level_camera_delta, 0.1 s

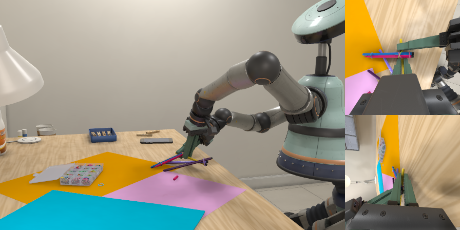R 31 387 1402, -71 50 -49, 39 86 32, 7. L 54 382 1365, -23 92 31, 79 0 61, 6. Camera 417, 0 17 98, 100 0 0

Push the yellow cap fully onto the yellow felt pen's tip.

R502500497499499499493 L498500501501500500494
